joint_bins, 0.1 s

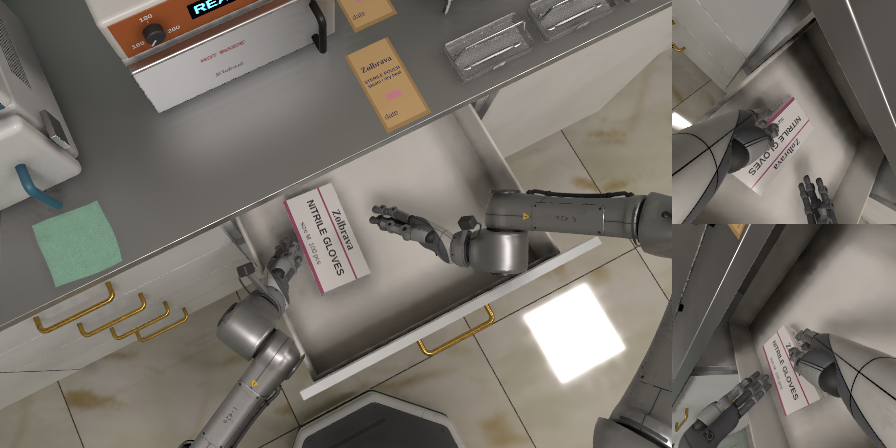R joints 58 75 -99 103 -131 -11 -37, 529 -220 797, 12 98 -18, 72 -21 -66, 36, tips 30 104 101, 29 155 104, 5 158 118, -19 156 105. L joints 28 16 -51 104 29 -59 143, 582 -127 788, 9 -97 -22, -48 -24 84, 35, tips 30 -104 101, 29 -155 105, 5 -156 120, -19 -152 111. Torso joints 680. Camera 387 -61 1884, 20 -10 -97, -45 -89 0

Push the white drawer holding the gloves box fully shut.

130 142 128 141 127 131 123 96 128 128 128 128 128 128 128 129 127 128 128 128 128 130 128 134 127 125 127 96 128 128 128 128 128 128 128 126 126 128 128 128 128
